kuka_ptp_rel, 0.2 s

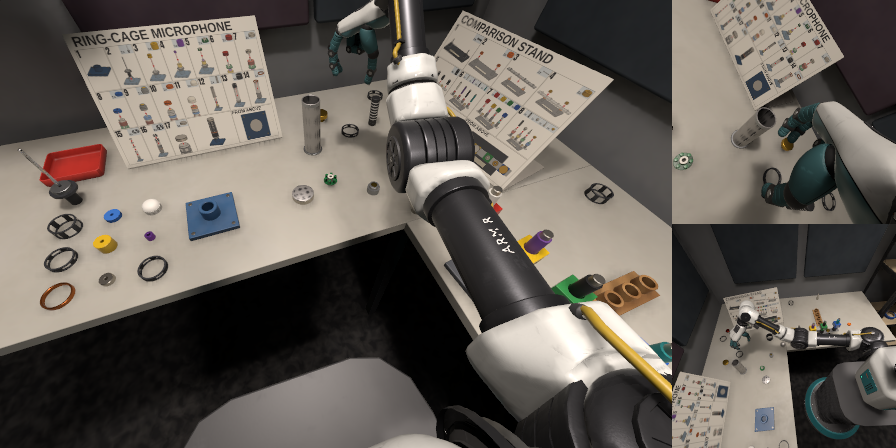R joints 82 11 54 31 -102 -37, 696 -261 241, 0 0 -100, 76 65 0, 60, tips 15 9 124, 24 84 125, 6 84 125, -10 40 65, -21 39 59. Torso joints 255. Base. Head -18 48. Camera 124 -28 542, 54 -20 -81, -31 -95 3

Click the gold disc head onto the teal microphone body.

PTP_REL {A1 0.09, A2 0.01, A3 -0.28, A4 -0.01, A5 0.13, A6 -0.10}
GRIP(60.6)
SET_base({forward 37.8, left -5.2, turn_left 0.81})
